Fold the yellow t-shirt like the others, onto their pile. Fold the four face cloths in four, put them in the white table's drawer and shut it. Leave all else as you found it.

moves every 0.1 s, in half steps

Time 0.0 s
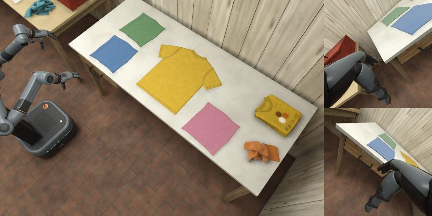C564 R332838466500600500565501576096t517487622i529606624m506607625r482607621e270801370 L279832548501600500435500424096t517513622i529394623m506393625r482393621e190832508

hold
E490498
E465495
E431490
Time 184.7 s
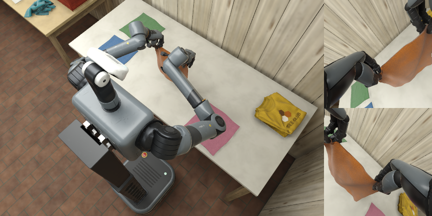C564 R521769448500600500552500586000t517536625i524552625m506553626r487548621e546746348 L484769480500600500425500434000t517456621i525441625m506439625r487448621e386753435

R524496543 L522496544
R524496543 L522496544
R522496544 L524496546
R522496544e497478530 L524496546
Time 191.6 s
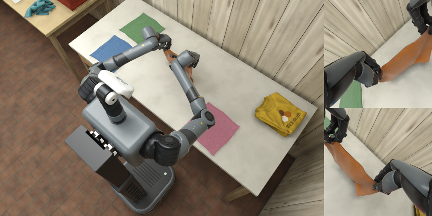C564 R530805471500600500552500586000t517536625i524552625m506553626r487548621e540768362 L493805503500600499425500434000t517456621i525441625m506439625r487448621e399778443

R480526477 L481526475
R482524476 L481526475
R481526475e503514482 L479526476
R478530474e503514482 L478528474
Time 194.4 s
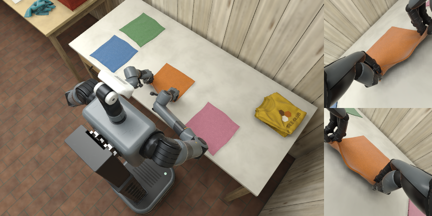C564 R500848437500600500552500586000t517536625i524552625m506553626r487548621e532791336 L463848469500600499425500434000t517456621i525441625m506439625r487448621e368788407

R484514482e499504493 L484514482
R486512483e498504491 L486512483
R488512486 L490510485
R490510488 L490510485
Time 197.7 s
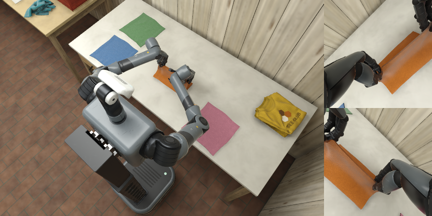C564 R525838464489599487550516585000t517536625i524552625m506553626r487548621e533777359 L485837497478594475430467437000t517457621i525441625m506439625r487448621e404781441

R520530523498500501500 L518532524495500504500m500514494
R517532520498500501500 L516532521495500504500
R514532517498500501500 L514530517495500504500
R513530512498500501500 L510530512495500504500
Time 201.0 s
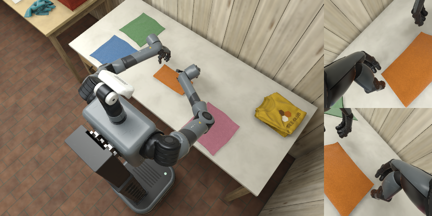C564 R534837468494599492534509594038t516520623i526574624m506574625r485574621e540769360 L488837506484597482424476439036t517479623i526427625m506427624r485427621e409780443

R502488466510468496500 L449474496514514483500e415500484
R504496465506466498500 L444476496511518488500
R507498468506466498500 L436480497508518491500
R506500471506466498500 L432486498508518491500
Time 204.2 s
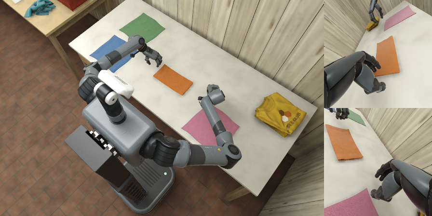C564 R562832429500600501512499599038t516520623i526574624m506574625r485574621e563761319 L473840501506600498404506529043t517483623i526424625m506423625r485423621e394776443

R551502443498526501500e505488448 L528520489497532497500
R551500443500524500500 L526520490497532497500
R551500443500524500500 L525520492499530498500
R548500445500522500500 L523518490499528498500
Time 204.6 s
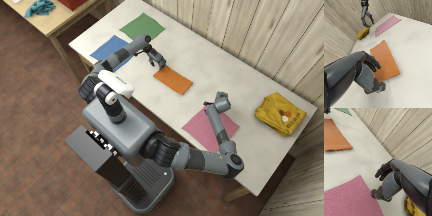C564 R573832417500600501530499595038t516520623i526574624m506574625r485574621e563759307 L479844499507600495414508550043t517483623i526424625m506423625r485423621e406775446

R545500448500520500500 L521516490500526497500
R542500450500516500500 L520516493500522497500
R536500456500514500500 L517514496499520498500
R531500465499512498500 L515512495500516500500
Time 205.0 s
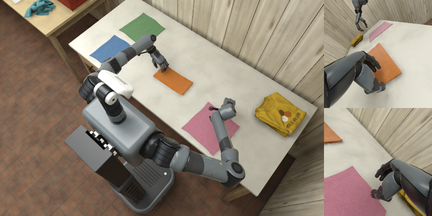C564 R581832407500600501542499591038t516520623i526574624m506574625r485574621e563757299 L483848497508599493424510564043t517483623i526424625m506423625r485423621e419773448

R519502479497508500500 L507506496500510500500
hold
R500498500
hold
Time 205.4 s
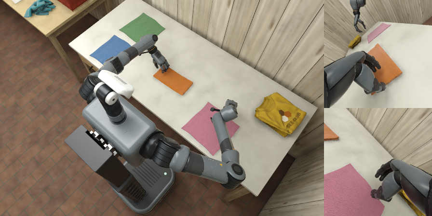C564 R583832405500600500544500590038t516520623i526574624m506574625r485574621e562757297 L484848497508599493425510566043t517483623i526424625m506423625r485423621e422772448

hold
hold
L502506499
L502512499
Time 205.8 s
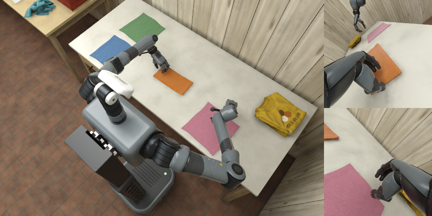C564 R583832405500600500544500590038t516520623i526574624m506574625r485574621e563756297 L484849497508599493425510566043t517483623i526424625m506423625r485423621e423772448

L502516499500498500500
L503516497
L503516497
L502512499
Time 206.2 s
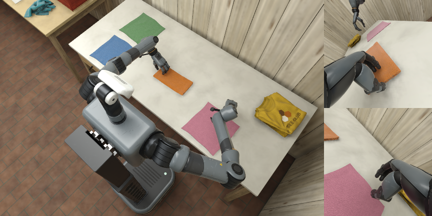C564 R583832405500600500544500590038t516520623i526574624m506574625r485574621e563756297 L484853496508599493425510565043t517483623i526424625m506423625r485423621e426771448

L500506500
hold
L500502500
hold
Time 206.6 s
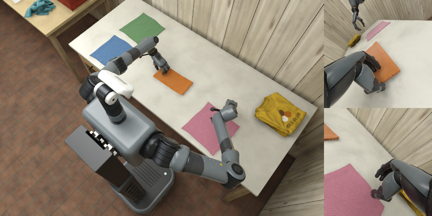C564 R583832405500600500544500590038t516520623i526574624m506574625r485574621e563756297 L484853496508599493425510565043t517483623i526424625m506423625r485423621e427771448

hold
hold
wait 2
L500504500
L502506499
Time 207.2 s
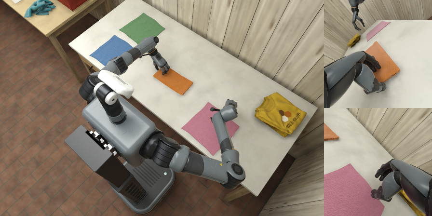C564 R583832405500600500544500590038t516520623i526574624m506574625r485574621e563756297 L484854496508599493425510565043t517483623i526424625m506423625r485423621e428771448

L502506499
L500506500
L500508500
hold
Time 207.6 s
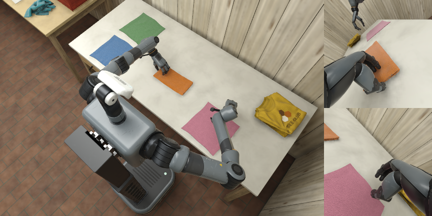C564 R583832405500600500544500590038t516520623i526574624m506574625r485574621e563756297 L484854496508599494425510565043t517483623i526424625m506423624r485423621e431769448

Li500499500
L499506498
hold
hold
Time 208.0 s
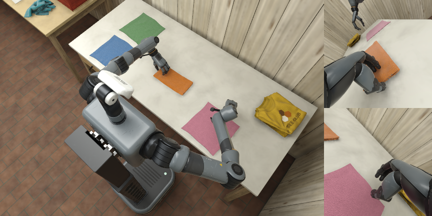C564 R583832405500600500544500590038t516520623i526574624m506574625r485574621e563757297 L484854496508600494425510565043t517483623i526423625m506423624r485423621e430770448

hold
Lt499501501
L500506497503500503500
L500508497507500508500t499498500i500503500m500503500r500503500
L500508497t500491499i500505500r501506500
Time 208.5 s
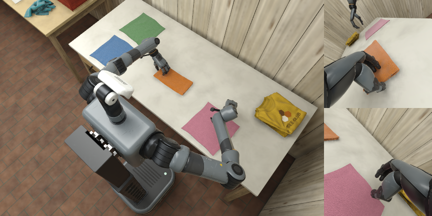C564 R583832405500600500544500590038t516520623i526574624m506574625r485574621e563757297 L485854496505600497425506565042t517482624i526424625m506424624r485424621e427772447

L502506496t501481496i499511498m500505499
Lt503469491i499518496m500509498r500505500
L502508499t503468488i498521495m500511498r500504500
L500508497t502477491m500510498r500505500
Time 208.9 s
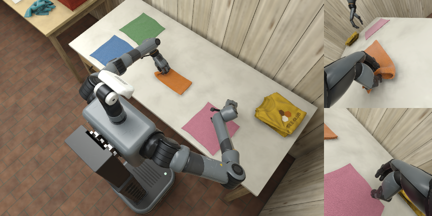C564 R583832405500600500544500590038t516520623i526574624m506574625r485574621e562757297 L486854495505600496425506565006t518457618i525437623m506432623r485431621e426773447

L500506497t502487495i499512497m500508499r501506500
L500508497t502489496m500507499r501506500
L502508496500500503500t502488496i499512497m500507499r500505500
L502508496t501488496m500507499r500504500
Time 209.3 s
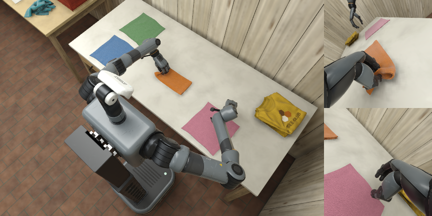C564 R583832405500600500544500590038t516520623i526574624m506574625r485574621e563756297 L486854495504600497424506565005t518458619i525438623m506435623r486437621e426773447

L502510496t502484494i499514496m500508498r500504500
L503510495t502481491i499516494m500509497
L503508495t503479490i499517494m500510497r500503500
L503508495t503477489i498519493m500510497
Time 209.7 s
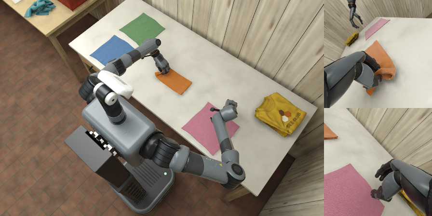C564 R583832405500600500544500590038t516520623i526574624m506574625r485574621e563756297 L487854495504600497424505565004t518458620i525439624m506437624r486440621e426773447

Lt503476488m500510496r500502500
L503510495t503475487i498520492m500511496r500502500
L502510493r500502500
L502508493t504475487
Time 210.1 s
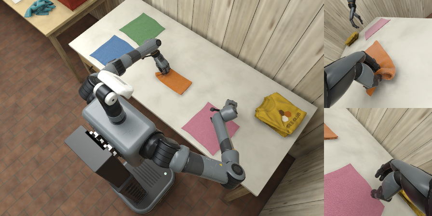C564 R583832405500600500544500590038t516520623i526574624m506574625r485574621e563756297 L487854494504600497424505565003t518458620i525439624m506438624r486442621e425773447

L500508497m500511496r500501500
Lt504474487i498520492r500501500
Lm500512496
Li498521491m500512495r500501500
Lt504473486r500502500
Li498522491m500513495
hold
L501500502500500500500
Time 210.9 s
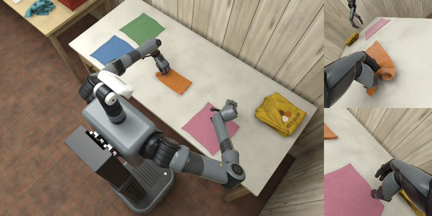C564 R583832405500600500544500590038t516520623i526574624m506574625r485574621e563756297 L487854494504600497424505565003t518458620i525439625m506438625r487444622e425774447

L502498499
L502496493500500503500r500501499
L503488492501500504500
L505478493503500503500t504472485
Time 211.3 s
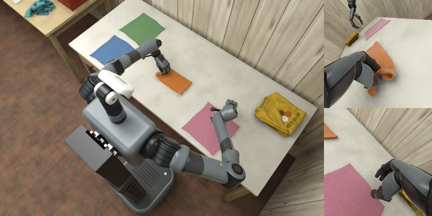C564 R583832405500600500544500590038t516520623i526574624m506574625r485574621e563756297 L488852493503600497424504565002t518458621i525439625m506439625r487445621e422775446

L506472495r500501500
L508474493501500502500
L506478495i498522490
L505482496501502502500
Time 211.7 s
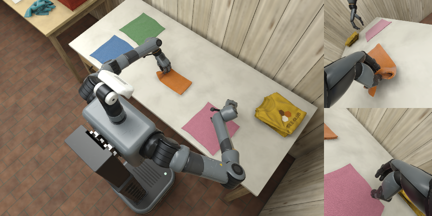C564 R583832405500600500544500590038t516520623i526574624m506574625r485574621e563756297 L489847492502600498424502565002t518458621i525439625m506439625r487446621e418775446

L502490499
hold
L500498500
hold
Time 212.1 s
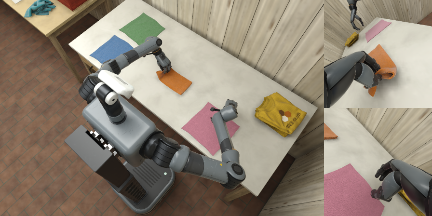C564 R583832405500600500544500590038t516520623i526574624m506574625r485574621e563756297 L489845492501600499425502566002t518458621i525439625m506439625r487446621e418775447

L502498499
L503492497503500503500
L506484495504500505500
L509480492505500506500
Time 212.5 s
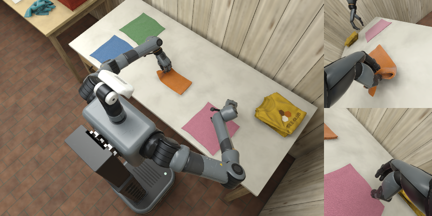C564 R583832405500600500544500590038t516520623i526574624m506574625r485574621e563756297 L490843491500600500425500566002t518458621i525439625m506439625r487446621e417775447

L509478489507500508500m500513494
L514476488507500508500
L515476487507500508500
L517478486508500509500
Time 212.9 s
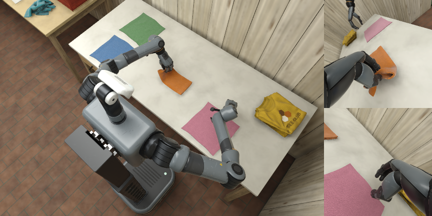C564 R583832405500600500544500590038t516520623i526574624m506574625r485574621e563756297 L493839489494600505425492565002t517458621i525440625m506439625r487446621e415775447

L520482483509500511500
L524484482509500511500
L527488479509500511500
L530490477510500512500
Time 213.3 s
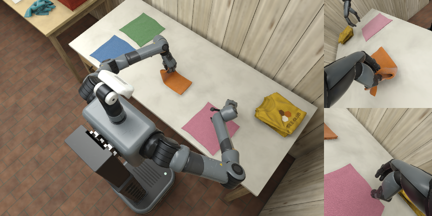C564 R583832405500600500544500590038t516520623i526574624m506574625r485574621e563756297 L497835485487598512426482564002t517459621i525440624m506439625r487446621e416774447

L533490474512500514500
L535492473512500514500
L535498473512500514500t504471485
L533504474510500512500
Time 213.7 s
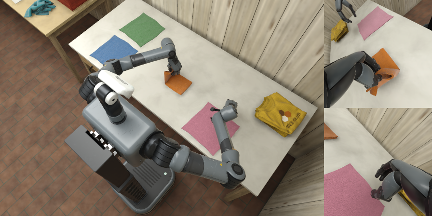C564 R583832405500600500544500590038t516520623i526574624m506574625r485574621e563756297 L504834480477595521428469562002t517459621i525440624m506439624r487446621e422774447

L532510475510500512500
L531516475510500512500i498522491m500513495
L530520477509500511500
L528522478509500511500t505470484r500501500
